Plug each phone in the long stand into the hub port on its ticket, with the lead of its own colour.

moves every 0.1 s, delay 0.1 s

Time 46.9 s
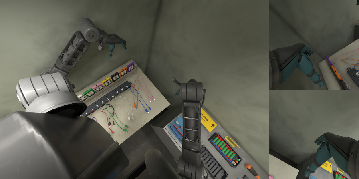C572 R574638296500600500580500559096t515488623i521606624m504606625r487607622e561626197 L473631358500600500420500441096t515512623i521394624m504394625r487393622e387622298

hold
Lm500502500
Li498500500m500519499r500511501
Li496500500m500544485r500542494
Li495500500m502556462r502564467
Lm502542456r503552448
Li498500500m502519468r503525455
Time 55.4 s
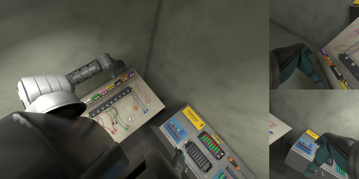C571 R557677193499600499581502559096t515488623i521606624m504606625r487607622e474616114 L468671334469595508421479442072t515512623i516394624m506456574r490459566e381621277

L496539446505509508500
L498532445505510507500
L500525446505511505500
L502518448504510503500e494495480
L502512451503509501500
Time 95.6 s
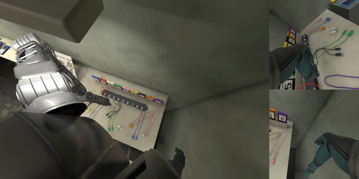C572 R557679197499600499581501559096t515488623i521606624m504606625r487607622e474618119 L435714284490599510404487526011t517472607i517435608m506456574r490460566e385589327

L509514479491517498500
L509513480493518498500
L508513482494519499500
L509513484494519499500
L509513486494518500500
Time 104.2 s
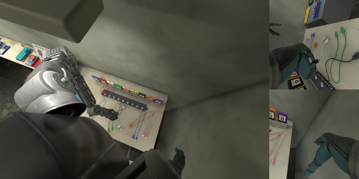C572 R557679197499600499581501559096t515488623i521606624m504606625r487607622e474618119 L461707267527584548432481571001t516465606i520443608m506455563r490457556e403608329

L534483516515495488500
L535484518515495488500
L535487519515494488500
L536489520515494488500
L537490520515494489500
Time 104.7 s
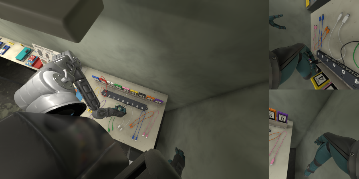C572 R557679197499600499581501559096t515488623i521606624m504606625r487607622e474618119 L479699278536561570421480558001t516465606i520443608m506455563r490457556e408615326

L536491521515494489500e518517493
L536493522515495488500t505485492i502515490e520517493
L535495522515495488500e520517492
L534497523514494488500
L532499523514494489500
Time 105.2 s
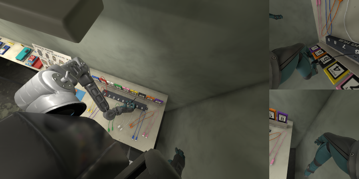C572 R557679197499600499581501559096t515488623i521606624m504606625r487607622e474618119 L498694289538533587412483545001t519465607i518443608m506455563r490457556e417624322

L532500524514495489500
L532502527511496492500
L532502530506498495500
L525503526e515499505
L516503518
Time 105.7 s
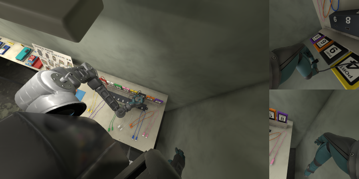C572 R557678197499600499581501559096t515488623i521606624m504606625r487607622e474618119 L514694303535511593407489536001t519465607i518443608m506455563r490457556e426628320

L507502509
L503501504500500500500
hold
hold
hold
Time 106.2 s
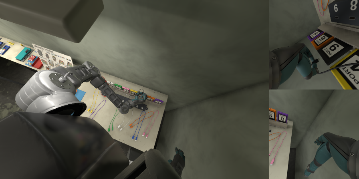C572 R557679197499600499581501559096t515488623i521606624m504606625r487607622e474618119 L518694307535511593407489536001t519465607i518443608m506455563r490457556e428628321

L499500500
Lt501484491
hold
hold
hold
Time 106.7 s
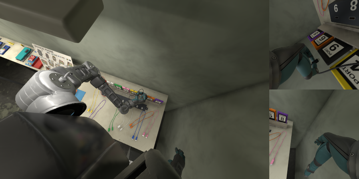C572 R557679197499600499581501559096t515488623i521606624m504606625r487607622e474618119 L517694307535511593407489536001t519465607i518443608m506455563r490457556e428628321

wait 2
L500502500499502502500
L499504499497504504500
L499505499498503504500
L500505499
L500505500
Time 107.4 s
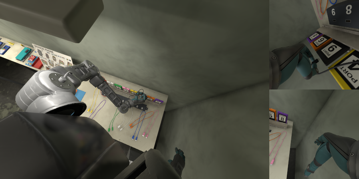C572 R557679197499600499581501559096t515488623i521606624m504606625r487607622e474618119 L517697306537514592409486539001t519465607i518443608m506455563r490457556e427627322

L499505500
hold
hold
hold
hold
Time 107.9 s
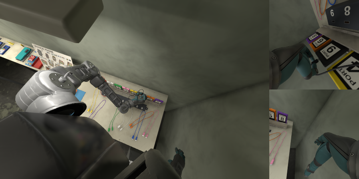C572 R557679197499600499581501559096t515488623i521606624m504606625r487607622e474618119 L517697306537514592409486539001t518465607i518443608m506455563r490457556e427628321

hold
hold
hold
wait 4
L499502500500501500500t502483490i504517489
L498504500499501498500i504517488
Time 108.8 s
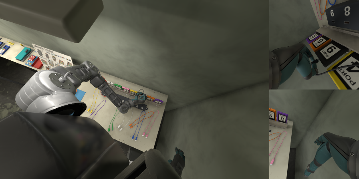C572 R557679197499600499581501559096t515488623i521606624m504606625r487607622e474618119 L517697306538515592409486539001t518465607i518443608m506455563r490457556e427628321

L497505501498501496500t502482489
L496505500499503495500
L495504500500504495500
L496504501497504498500
L498503502494502502500
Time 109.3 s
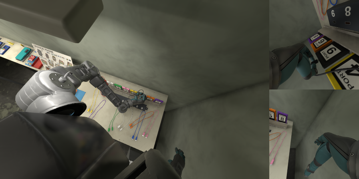C572 R557679197499600499581501559096t515488623i521606624m504606625r487607622e474618119 L517698306543513589410494544001t516465606i518442608m506455563r490457556e426627322

L498503503492497504500
L498504502492491504500
L499505501495487503500
L498505499499485501500
L498504498504487499500
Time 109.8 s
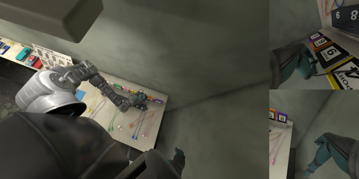C572 R557679197499600499581501559096t515488623i521606624m504606625r487607622e474618119 L517699307531525592406495534001t516465606i518443608m506455563r490457556e427629320

L497504497507492499500
L497504498508499499500
L497503499507505500500
L497503500501508501500
L497503501497507501500
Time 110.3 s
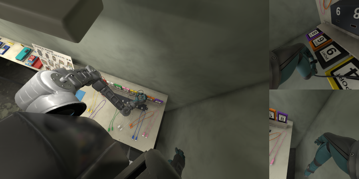C572 R557679197499600499581501559096t515488623i521606624m504606625r487607622e474618119 L517699307528515595404494529000t516464605i519443607m506455563r490457556e428631317

L497504502497504501500
hold
hold
L497504499
Lt505483491i503516490
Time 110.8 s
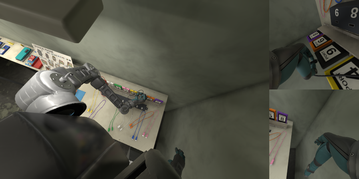C572 R557679197499600499581501559096t515488623i521606624m504606625r487607622e474618119 L517699307532518593406495534000t516464605i519443607m506455563r490457556e427630319

hold
Lt506481489i504518488
L496506500499501499500i504519488
L496507500499501498500
L495507499499501497500t506481488
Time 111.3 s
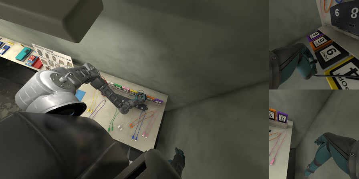C572 R557679197499600499581501559096t515488623i521606624m504606625r487607622e474618119 L517699307533518593406497534000t516464606i519443607m506455563r490457556e427630319

L495506499499501497500
L496505500499501497500
L496506500499501497500
hold
L496505499500501500500
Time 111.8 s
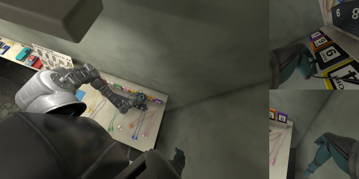C572 R557679197499600499581501559096t515488623i521606624m504606625r487607622e474618119 L517700307536518592407504535000t516464606i519443607m506455563r490457556e427630318

L496505499500501501500
hold
hold
L496506500
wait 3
L496506499499499502500
L496506500497497502500
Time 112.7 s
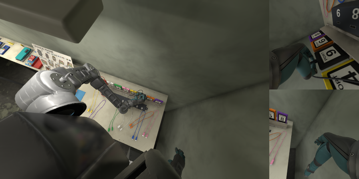C572 R557679197499600499581501559096t515488623i521606624m504606625r487607622e474618119 L517700307536518592407504536000t516464606i519443607m506455563r490457556e427630318

L496506499499500501500
L495506499503505500500
L495506499
L496506499501500501500
hold
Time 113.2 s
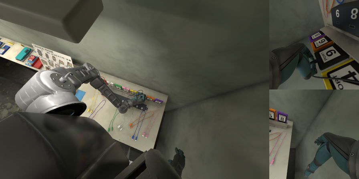C572 R557679197499600499581501559096t515488623i521606624m504606625r487607622e474618119 L517700307538517591408504538000t516464606i518443607m506455563r490457556e427630319

hold
L499501500t507482489i504517489
L499501501t503492496i502508496
L499501501t499500500i500500501
L499501501t499503500i500498500
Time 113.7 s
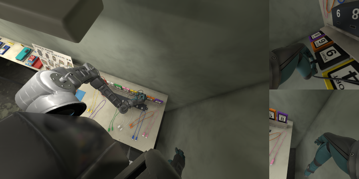C572 R557679197499600499581501559096t515488623i521606624m504606625r487607622e474618119 L517700307537518591407503537000t516464606i519443608m506455563r490457556e427629319

L499500500t500505501i499496499
L499499499t501508502i499492499m500501504r500502503
Lt502506501i499492499m500502507r500501505
Lt501503499i499495500m500502508r500501505
Lt501500499i500499500m500500506r500501506
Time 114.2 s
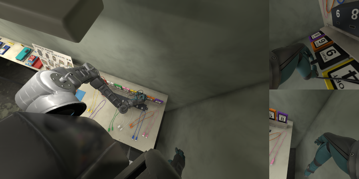C572 R557678197499600499581501559096t515488623i521606624m504606625r487607622e474618119 L517699307537518591407503537012t516472607i518434607m506456568r490458560e427629319

Li500501501m500500504
Lr500501504
L498499496i500501500m500500502r500501502
L497498492500499500500
L495497487498498501500
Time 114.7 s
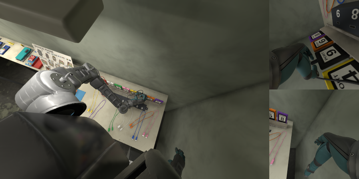C572 R557679197499600499581501559096t515488623i521606624m504606625r487607622e474618119 L516699306537518591407503537011t517472606i517434608m506457574r490460565e426630318

L495496486496497502500
L495496488492495504500
L496497492488492507500t500502500i499498500
L498497494486491508500
L498496495485491507500i500498500
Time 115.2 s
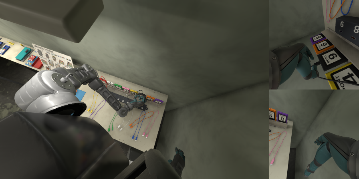C572 R557679197499600499581501559096t515488623i521606624m504606625r487607622e474618119 L514698300526532591404500528012t517472606i517433608m507456574r490460566e424630317

L497497495484492507500
L497497495483493506500
L497497494482494506500
L496497495482495505500e497492509
L494497496482496505500
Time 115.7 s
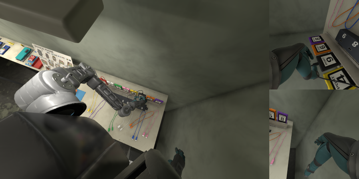C572 R557679197499600499581501559096t515488623i521606624m504606625r487607622e474618119 L511697297510560579402494516014t517473606i517432608m506456574r490460566e421627320

L494497496482497504500
L493498495481498504500
L492499495481499504500
L491499496481501503500
L491499497481503502500
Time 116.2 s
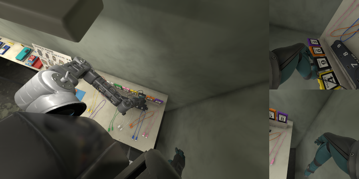C572 R557678197499600499581501559096t515488623i521606624m504606625r487607622e474618119 L507697294501583556402491515014t517473606i517432608m507456574r490460566e416620326

L490499497481505502500
L490500497482506503500
L489501497482508503500
L489501498483509502500
L488502499484510502500
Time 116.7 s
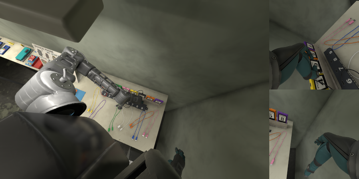C572 R557678197499600499581501559096t515488623i521606624m504606625r487607622e474618119 L502697291501597526404494528014t517473606i517432608m507456574r490460566e411608334

L489502498484511503500
L490502498485513503500
L490502499486513503500
L490503498488513504500e518479516
L492503498489512504500e525479517
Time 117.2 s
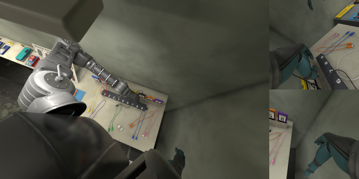C572 R557678197499600499581501559096t515488623i521606624m504606625r487607622e474618119 L496699289499600500413499549014t517473606i517432608m507456574r490460566e414597341

L494502498490511503500e528481515
L494502499492510503500
L493503500494510504500
L491504500494510504500
L484506497494510504500
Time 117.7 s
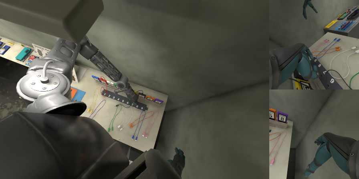C572 R557679197499600499581501559096t515488623i521606624m504606625r487607622e474618119 L492700289491599488424501565014t517473606i517432608m507456574r490460566e425590346

L474511495494509503500
L463519494
L458527495499502500500
L460535497
L470536499
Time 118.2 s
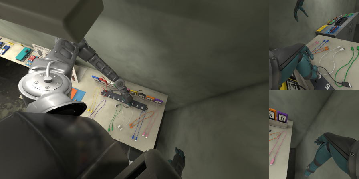C572 R557679197499600499581502559096t515488623i521606624m504606625r487607622e474618119 L476710286487598483431504572014t517473606i517432608m507456574r490460566e417596342

L483529500
L493519500
L499510500
hold
hold
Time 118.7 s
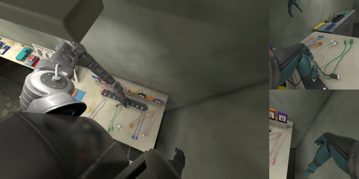C572 R557679197499600499581501559096t515488623i521606624m504606625r487607622e474618119 L469721286487598483431504572014t517473606i517432608m507456574r490460566e416602339

L500500500
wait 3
L500500500499501498500
L499499500499501496500
L498499500498502492500
L497499501496504489500
